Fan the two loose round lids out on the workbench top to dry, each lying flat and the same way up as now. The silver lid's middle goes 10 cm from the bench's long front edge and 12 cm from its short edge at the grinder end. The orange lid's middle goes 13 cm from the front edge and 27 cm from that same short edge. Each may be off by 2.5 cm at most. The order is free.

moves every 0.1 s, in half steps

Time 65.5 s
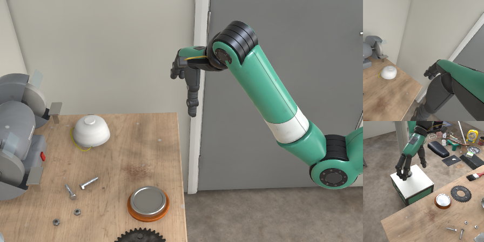C541 R506651457483598507473488596119t521486652i530630654m506630655

hold
R498504492498498501500
R492514479498496504500
R488526468498492504500
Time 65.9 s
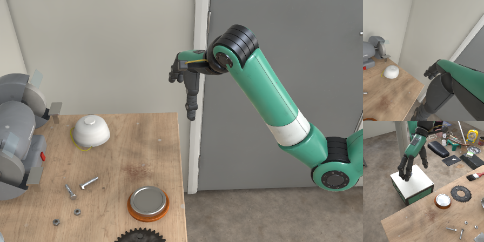C541 R504653454481598506471489595119t521486652i530630654m506630655

R486536460496490505500
R483548452493488509500
R481562448492486510500
R481570448492484510500
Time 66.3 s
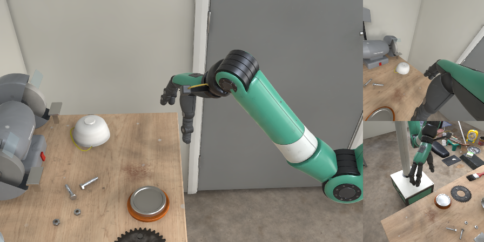C541 R500665443475597499462491592119t521486652i530630654m506630655

R482574450492484510500
R483574452493484511500
R484576456493484511500
R485578458492484510500
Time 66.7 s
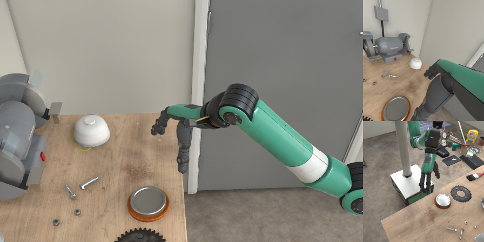C541 R496681432469595491452493587119t521486652i530630654m506630655

R486578460492484510500
R487572466492486510500
R491560473493490509500
R493548481495492508500
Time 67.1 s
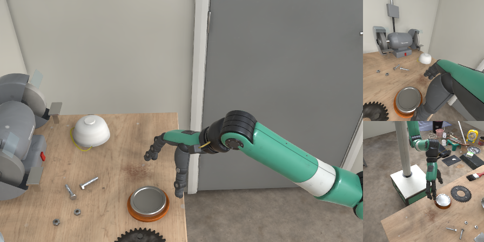C541 R493696425465592483444494583119t521486652i530630654m506630655

R495536487496492505500
R498522492
hold
hold
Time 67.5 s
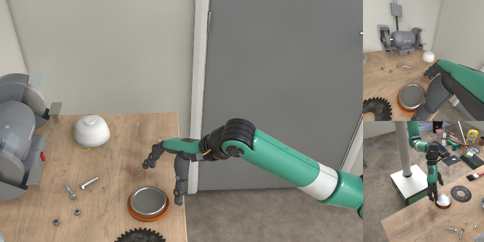C541 R492700423464591481442494581119t521486652i530630654m506630655

R497502499
R484510493t500501500i500499500
R471518487t500508502i500495501m500497500
R465528484t500502501i500499501m500498500
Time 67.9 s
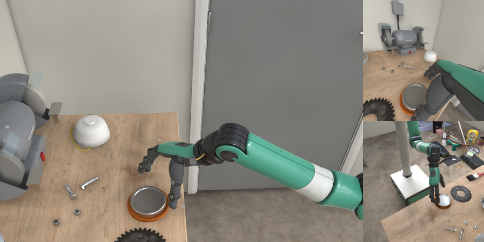C541 R488703421464591481442494581117t521490653i530626654m506629654

R465536484501500502500t500501501i500499501m500496500
R471538487m500498500
R481534491
R490524494
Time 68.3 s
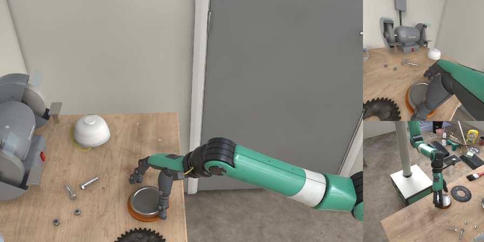C541 R482711419464591481442494581117t522489653i530627655m506627654

R496516498
hold
hold
hold
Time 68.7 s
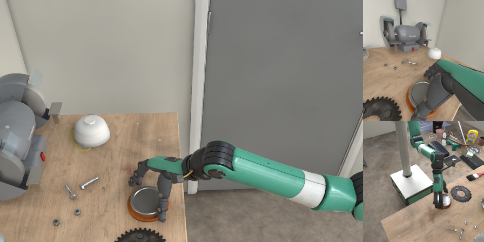C541 R482712419464591481442494581116t522490653i530626655m506627654

hold
R500500500t500503501i500497500m500497500
Rt500508500i500492500m500492500
Rt500512500i500488500m500488500
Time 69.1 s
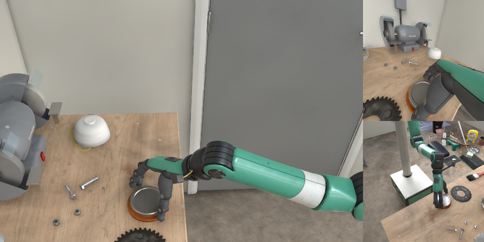C541 R482712419464591481442494581105t522496654i530620655m506622654

Rt500510500i500489500m500488500
Rt499500500i500500499m500499500
Rt500503500i500499500m500499500
Rt500507501i500498501m500498500
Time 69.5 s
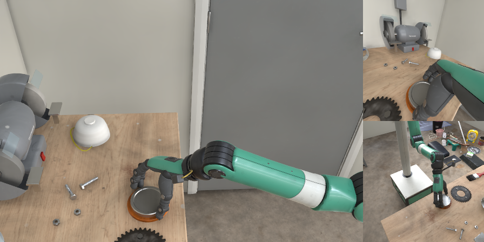C541 R482712419464591481442494581095t521501653i530615654m506617654

Ri500495501
Rm500496500
R500494500i500498500m500495500
R500486500
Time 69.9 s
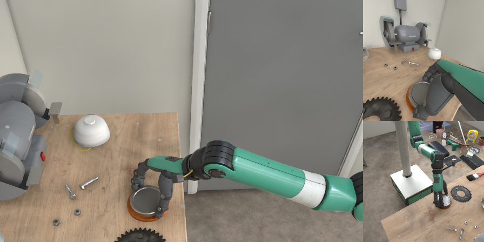C541 R482711419464591481442494581091t522503654i530611655m506617654

R500478500
R499476503
R499474505
R500474507
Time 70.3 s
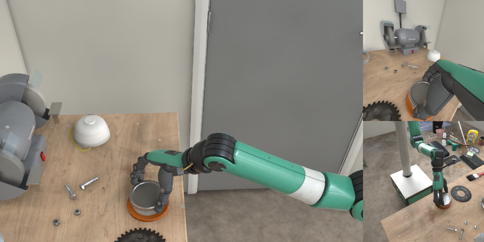C541 R482706420463591481442494581091t522503654i530611655m506616654

R500484504
hold
hold
R498498517
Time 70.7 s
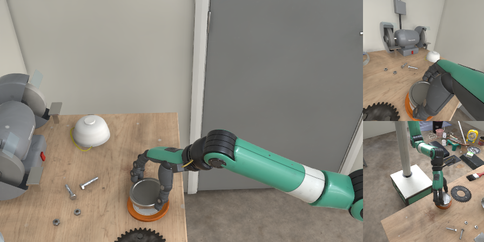C541 R482705420464591481442494581091t522503654i530611655m506616654

R499496533500502500500
R497496546498504501500
R496496556498506501500
R496496572500506500500t498505500
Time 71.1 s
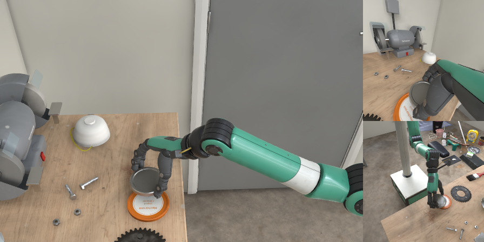C541 R481704432463591482445494583091t522503654i530611655m506616654

R496494584501508502500
R494496589501508502500
R495496591500508500500
R495498594500510500500
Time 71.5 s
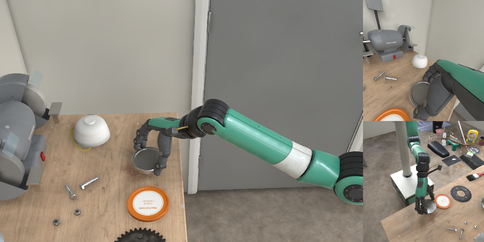C541 R481703452461591484450494586091t521503654i530611655m506616654

R493498595501508502500
R495502594501508502500
R495506594501510502500
R494510589501508502500
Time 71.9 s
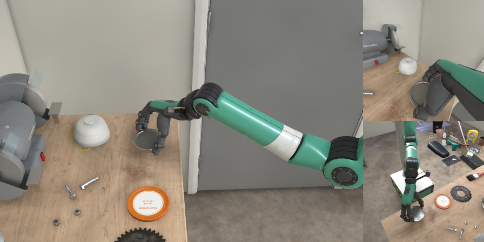C541 R479704472460590486455494589091t521503654i530611655m506616654

R496516584501508502500
R498524571501508502500
R497532555501506502500
R499536533
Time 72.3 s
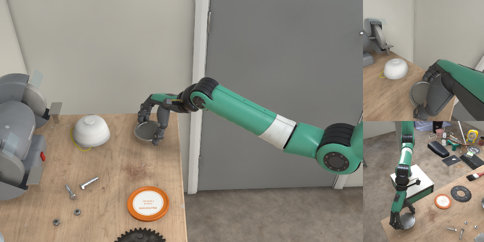C541 R479710487459590488459494591091t520503654i530611655m506616654

R498534517
R500526504
R500516500
hold
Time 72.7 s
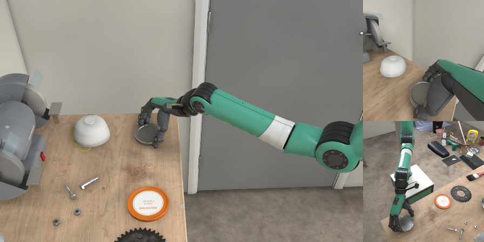C541 R479715488458590488459493591091t520502654i530611655m506616654

hold
Rt501505500
Rt501499500i500508498m500499499
Rt501483498i500524492m500508497
Rt501466489i500537484m500530488
Rt501459480i500536482m500540481
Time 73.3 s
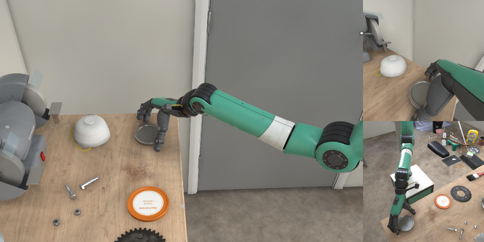C541 R479715488458590488459493591119t522480649i530639645m505634648

Rt502472482i500522486m500531483
Rt499484486i500511492
Ri500508494m500507494
Rt498497496i500506495
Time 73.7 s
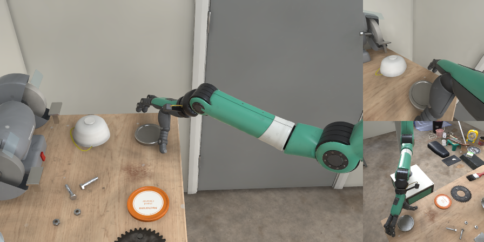C541 R479715488458590488459493591119t522457632i530657633m505658633

hold
Rt500504503i500499501m500499501
R500488500t500510510i500492508m500493507
R501470497t500512510i500489511m500488511
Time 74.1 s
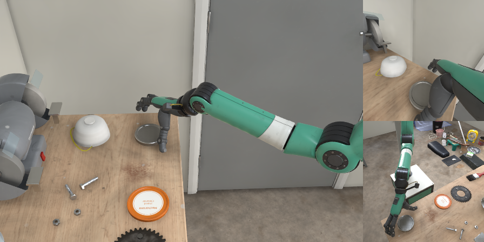C541 R479713488458590488459493591119t521462637i530655635m505656636

R503454489t500512509i500488511m500488511
R504446475499498498500t500510506i500487510m500488510
R507448452499494498500i500486510m500488509
R509458429500492500500i500493505m500489508
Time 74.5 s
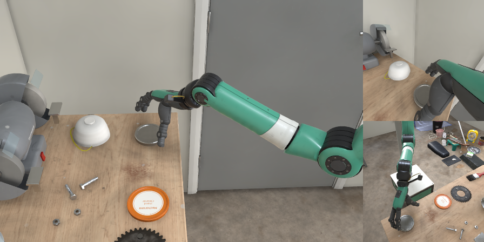C541 R480702480459590487457493590119t521474645i530640648m506641649

R514474413499492498500t500502502i500493504m500494504
R512486407499492498500t500502502m500496502
R513496404499492498500t500504502
R513502404499490498500t500504502i500498501
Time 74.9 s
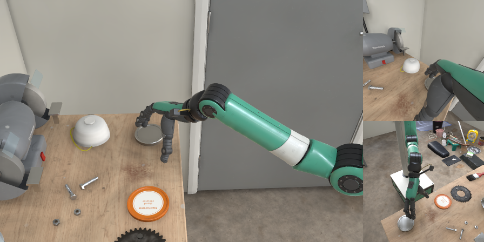C541 R483699460460590485452493588119t521478647i530635651m506636652

R513504404501490497500t500506501i500493502m500496500
R514506406501490497500t500503502i501500500m501500500
R512510407499492498500t500505502i500497501m500498500
R513512409499492498500t500510503i500495502m500497501
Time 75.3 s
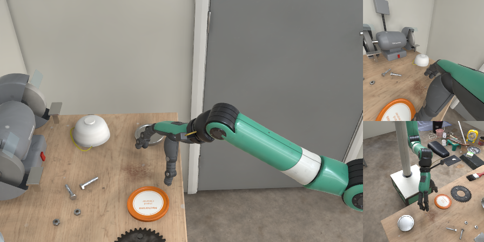C541 R485701439462591483447493584119t521483650i530632652m506634652

R512512418500492500500t500498499i500502499m500501499
R510514434498492501500t500496499m500502500
R507514449499494498500i500506498
R505510462499496498500
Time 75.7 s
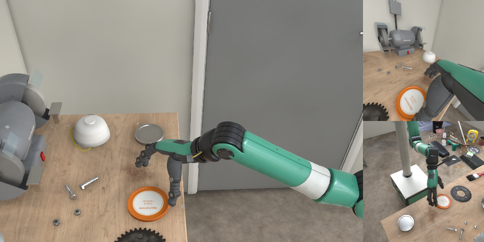C541 R487704425463591482443493582119t521481649i530635651m506635652

R503504477
hold
hold
hold
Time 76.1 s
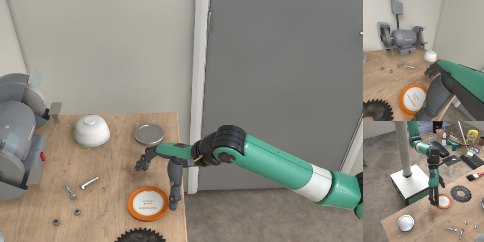C541 R487704423463591481442494581119t521481649i530635651m506635652

R491510493
R482520485
R478528483
R479532484
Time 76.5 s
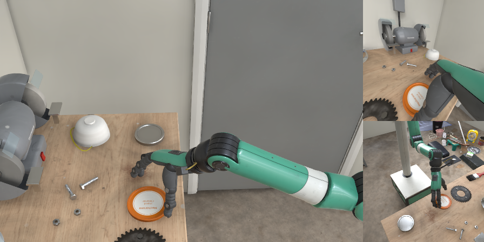C541 R484709420464591481442494581119t521481649i530635651m506635652

R484532489
R489526493
R494518497
R496512498
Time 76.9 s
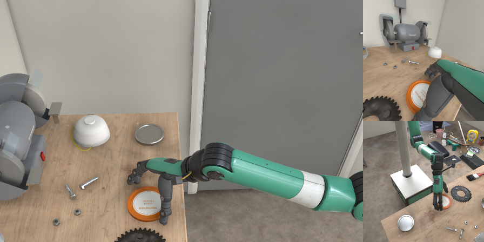C541 R481714419464591481442494581119t521481649i530635651m506635652

hold
hold
hold
Rt500506503i500494503m500494502
Rt500511504i500489504m500489502
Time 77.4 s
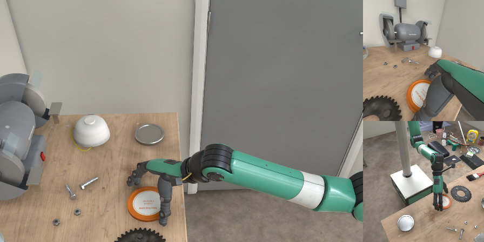C541 R481715419464591481442494581119t521483650i530633652m506632653

Rt500513503i500487503m500488502
Rt500511502i500490502m500491501
Ri500495500m500494500
Rt500494498i500500501m500498500
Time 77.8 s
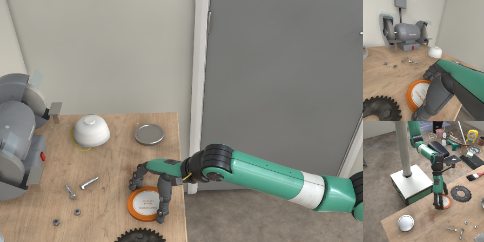C541 R481715419463591481442494581109t522493653i530620655m506624654

Rt500494499i500500501
Rt500497500
R500500504i500498500
R497500511t500502501i500497499m500496500
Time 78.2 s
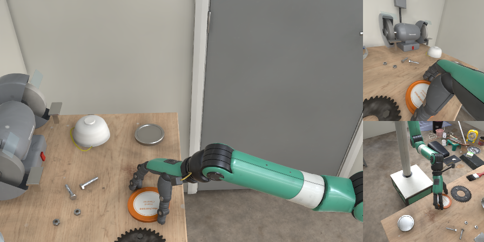C541 R481715420464591481442494581113t522488652i530620656m506622654

R493500523500502500500t500507501i500502499m500497500
R487500538500504500500t500505501m500499500
R484500551500504500500t500507501i500502500
R480500565499506503500t499505501m500498500
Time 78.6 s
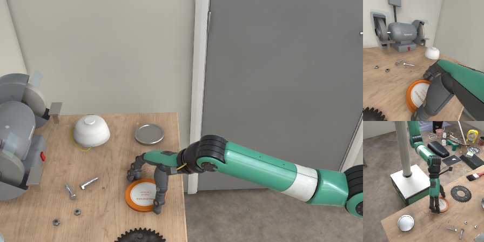C541 R478715429463591482444494583110t522492653i530622655m506623654

R478500573499506503500t499505501i500498500m500496500
R477500576500506500500m500495501
R478500569500506500500
R482500557501506502500
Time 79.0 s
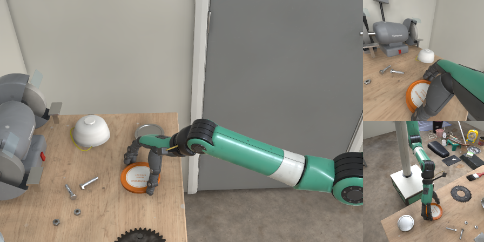C541 R474715445462591483448494585109t522491653i530620655m506622654

R488500542501504502500
R493502527
R496500516500502500500
hold
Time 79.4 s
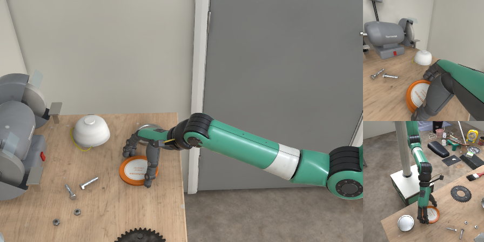C541 R472715450461591484449494586109t522491653i530620655m506622654

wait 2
Rt500502500m500498500
Rt500499500m500499500
Ri500501500m500501500
Rt500498500i500502500m500502500
Rt500498500i500503500m500503500
Rt500498500i500503500m500503500
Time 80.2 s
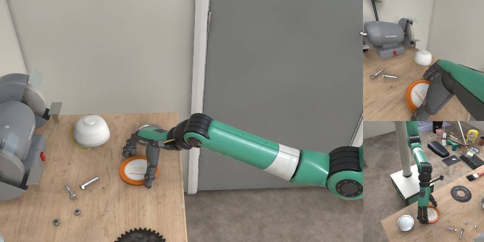C541 R472715450461591484450494586115t522488652i530623655m506625654

Rt500494498i500509498m500508499
Rt500493497i500510497m500509498
Rt500495497
Ri500504498
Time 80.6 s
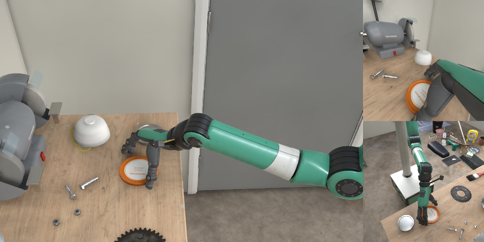C541 R472715450461591484450494586119t522482650i530633652m506634653

hold
hold
R500494500
R502484499
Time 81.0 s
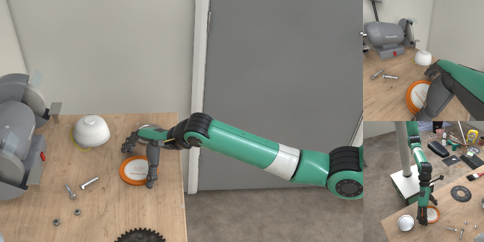C541 R472714450461591484450494586119t522482649i530633651m506634652

R506472499
R511462496
R518450494
R525440492
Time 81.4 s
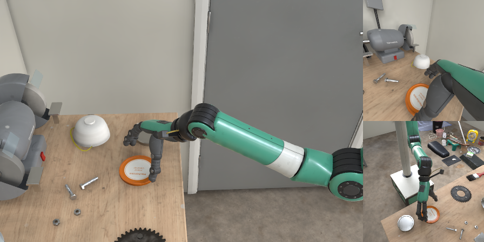C541 R475704449460590484450493586119t522482649i530633651m506634652

R536436490
R544436488
R546442487
R543452486
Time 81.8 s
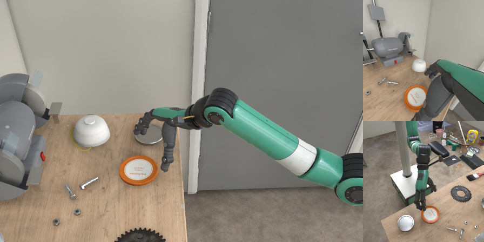C541 R485691446460590484450493586119t522482649i530633651m506634652

R537464488
R527474491
R518484494
R508492498
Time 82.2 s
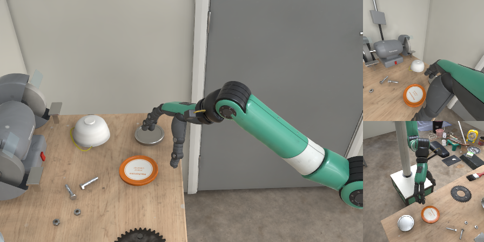C541 R490686444461590484450493586119t522482649i530633651m506634652

hold
hold
hold
hold
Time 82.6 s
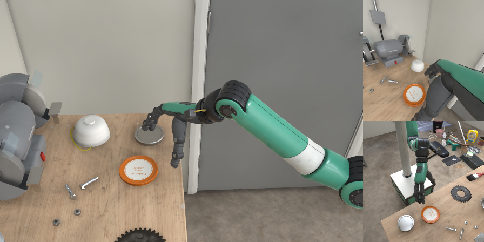C541 R490686444461591484449494586119t522482649i530633651m506634652

hold
hold
hold
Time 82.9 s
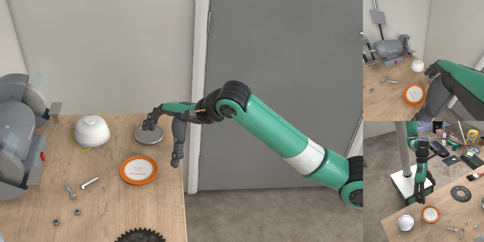C541 R490686444461591484449494586119t522482649i530633651m506634652

hold
hold
hold
hold
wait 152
done
